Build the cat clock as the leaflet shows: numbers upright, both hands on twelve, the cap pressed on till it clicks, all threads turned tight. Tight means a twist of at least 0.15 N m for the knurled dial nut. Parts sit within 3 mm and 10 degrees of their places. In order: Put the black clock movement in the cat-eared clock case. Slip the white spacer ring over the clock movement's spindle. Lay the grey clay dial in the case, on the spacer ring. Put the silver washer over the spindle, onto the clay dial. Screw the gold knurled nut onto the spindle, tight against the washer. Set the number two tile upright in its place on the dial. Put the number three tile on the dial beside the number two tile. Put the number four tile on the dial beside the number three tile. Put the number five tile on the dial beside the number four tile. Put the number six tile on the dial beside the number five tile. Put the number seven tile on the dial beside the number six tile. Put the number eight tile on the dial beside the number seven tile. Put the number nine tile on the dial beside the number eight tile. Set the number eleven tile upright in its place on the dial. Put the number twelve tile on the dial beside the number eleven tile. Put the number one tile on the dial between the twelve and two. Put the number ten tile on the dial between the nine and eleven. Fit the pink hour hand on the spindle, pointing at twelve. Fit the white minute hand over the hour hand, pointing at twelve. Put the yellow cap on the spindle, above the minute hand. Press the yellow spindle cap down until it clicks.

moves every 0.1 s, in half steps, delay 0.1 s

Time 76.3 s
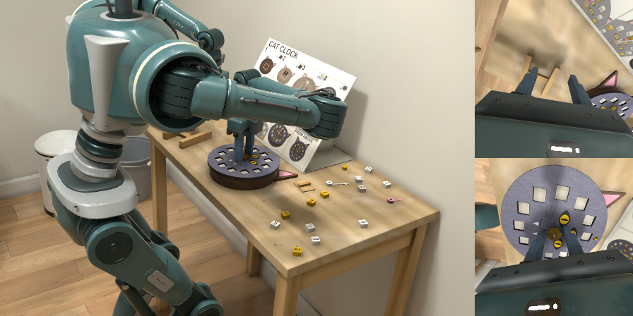C528 R513669572500600500555500584039e553608509 L487659632500600500584500445060e426582669

R500502498500398500500
R500502498500384500500
R500500498500382500500e503474505
R500500500500382500500
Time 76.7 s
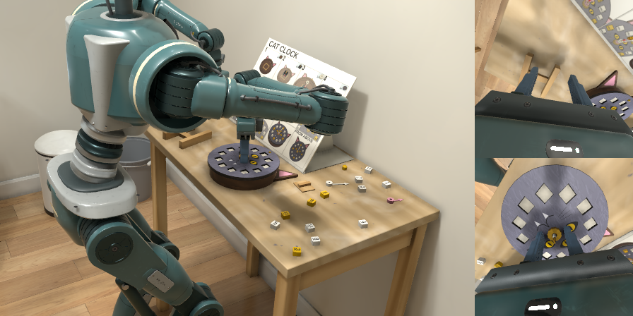C528 R513670572500600500486500599039e553605509 L487659632500600500584500445060e426582669

R500498500500382500500
R500500500498382500500
R500498500498382500500
R500500500500380500500
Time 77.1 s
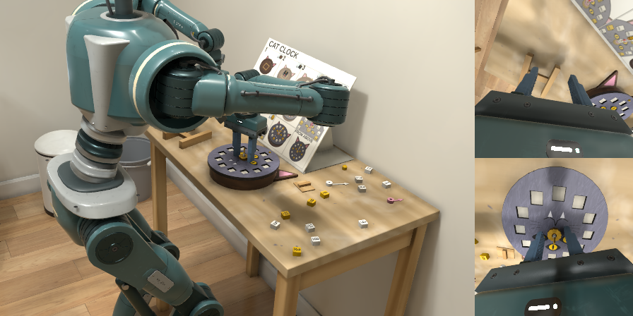C528 R513669572500600500416500555039e554601510 L487659632500600500584500445060e426582669

R502500500500382500500e502478502
R502498500500382500500
R500498500500380500500
R500500500500380500500
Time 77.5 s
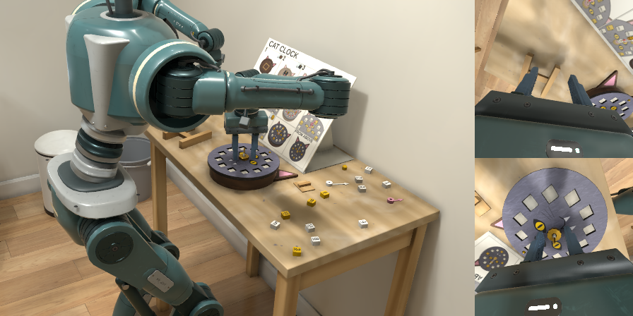C528 R513669572500600500404500472039e554597511 L487659632500600500584500445060e426582669

R500500500498382500500
R500500500498382500500e499484506
R500500502500382500500
R500500502500382500500
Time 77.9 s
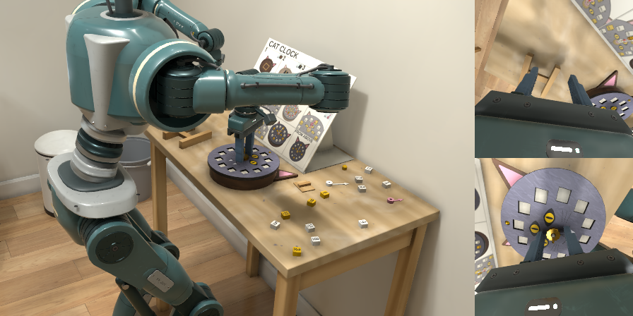C528 R513669572500600500458500409039e554594512 L487659632500600500584500445060e426582669

R500500500498382500500
R500500500498382500500e501484506
R500500500500382500500
R500500500500382500500
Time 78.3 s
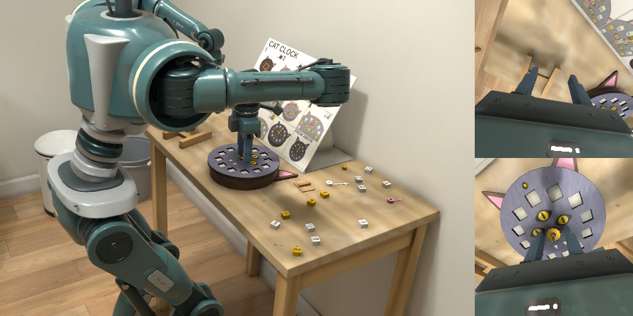C528 R513669572500600500541500409039e554591513 L487659632500600500584500445060e426582669

R500498500500404500476
R500500500500448500500
hold
R502502500498498500500
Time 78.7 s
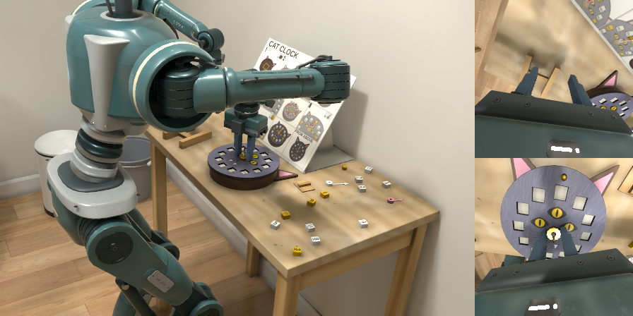C528 R513669572500600500583500444027e554590513 L487659632500600500584500445060e426582669

hold
hold
R502502500500520500500
R502502500500562500500e498500502
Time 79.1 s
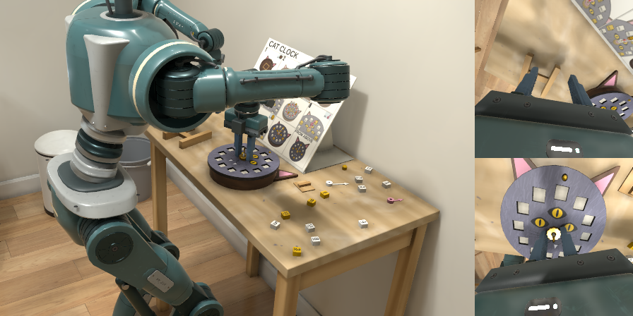C528 R513669572500600500582500443026e554590513 L487659632500600500584500445060e426582669

R502502500500596500500
R502502500500610500500
R502502498500612500500
R502504498500612500500
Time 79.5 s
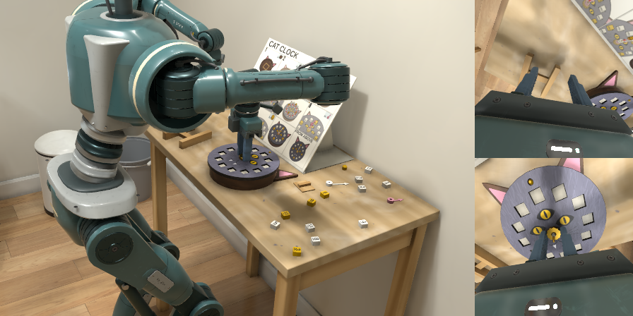C528 R513669572500600500530500405026e554591513 L487659632500600500584500445060e426582669

R502504498500612498500
R502504498500612498500
R502504498500612500500
R502504498500612500500
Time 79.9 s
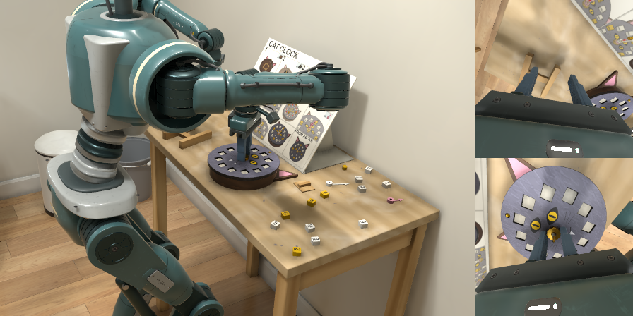C528 R513669572500600500453500412026e554594512 L487659632500600500584500445060e426582669

R502504498500612500500e501514494
R502504498500612500500
R501506496500612500500
R501506496500612498500
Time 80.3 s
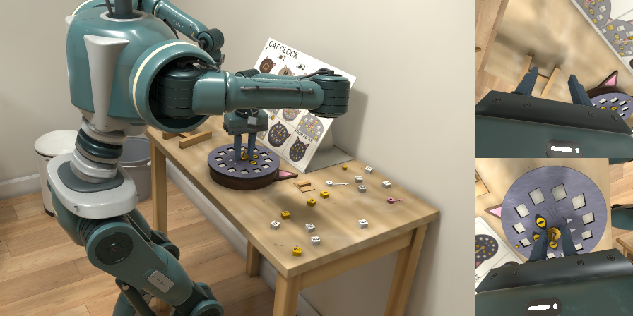C528 R513669573500600500404500471026e554597511 L487659632500600500584500445060e426582669

R501506496498612500500e499516496
R501506496498610500500
R499506496498612500500
R499506496500612500500
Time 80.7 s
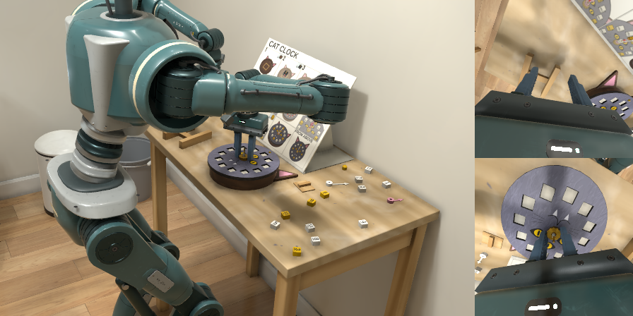C528 R513669573500600500412500548026e554600510 L487659632500600500584500445060e426582669

R499506496500612500500
R499506496498612500500e498516498
R499506496498612500500
R499506496500612500500
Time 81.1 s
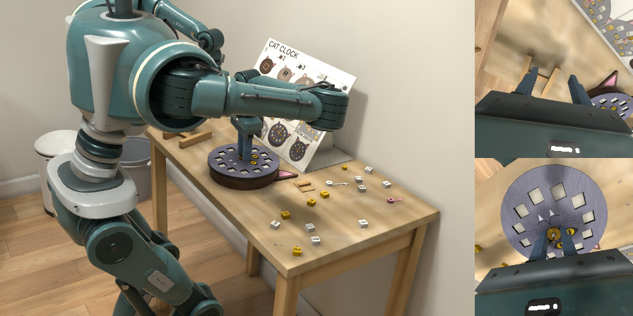C528 R513669572500600500474500596026e553603509 L487659632500600500584500445060e426582669

R499506496500592500500
R500506498498550500500
hold
hold
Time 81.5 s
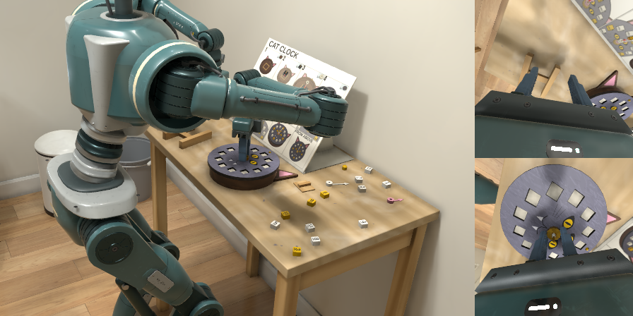C528 R513669572500600500524500597026e553606509 L487659632500600500584500445060e426582669

R500506498500516500500
R500506498500532500500
R500506498500538500500
R500506498500538500500
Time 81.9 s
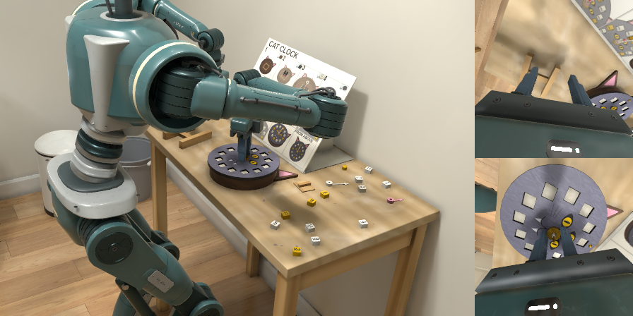C528 R513669572501600500538500593026e553607509 L487659632500600500584500445060e426582669

R500506498500540500500
R500506498500538500500
R500506498500524502500
hold
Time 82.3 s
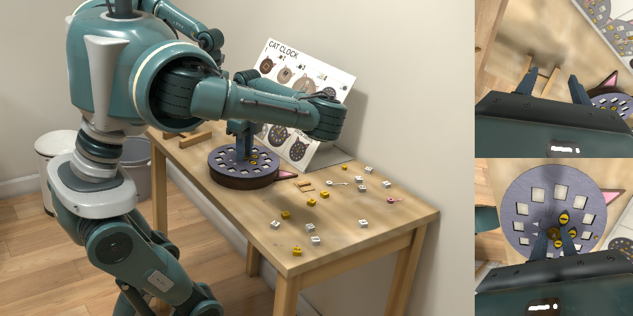C528 R513669572500600500560500580026e553609508 L487659632500600500584500445060e426582669

R500506498500504500500
hold
hold
R500500500500500500500
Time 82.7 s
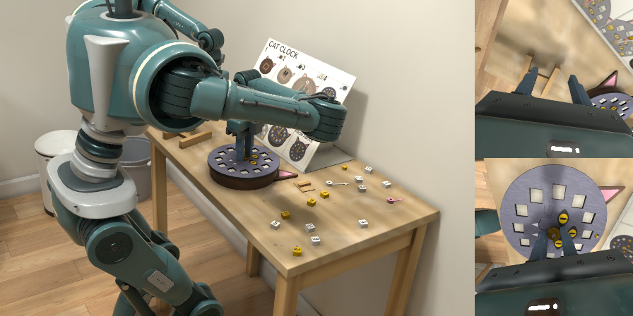C528 R513669572500600500562500579026e552609508 L487659632500600500584500445060e426582669

hold
hold
hold
R500500500500500500513
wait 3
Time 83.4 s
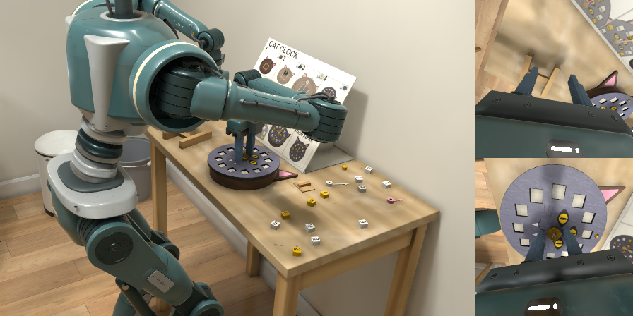C528 R513669572500600500562500579039e552609508 L487659632500600500584500445060e426582669

R500500500500498500500
R500502500498470500500
R500502498498432500500
R500500498500410500500
R500498500500404500500
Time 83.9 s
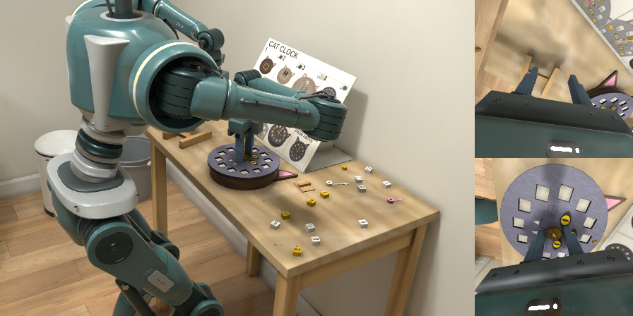C528 R513670572500600500542500591039e553608508 L487659632500600500584500445060e426582669

R500498500500404500500e503478505
R500500500500406500476
R500500500500436500500
R500500500500472500500
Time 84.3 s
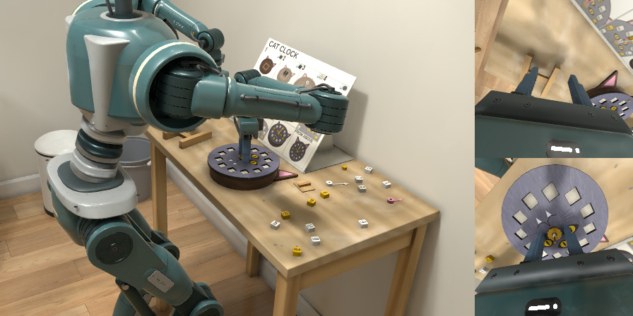C528 R513669572500600500475500597037e553604509 L487659632500600500584500445060e426582669

hold
hold
R500500498500510500500
R500500498500522500500
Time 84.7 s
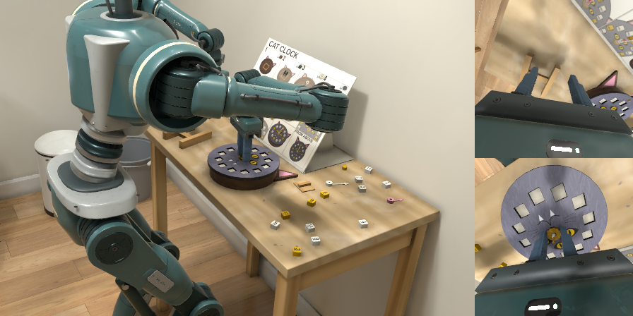C528 R513669572500600500463500593026e553604509 L487659632500600500584500445060e426582669

R500500498500530500500
R500500498500532500500
R500500498500532500500
R500500498500532500500
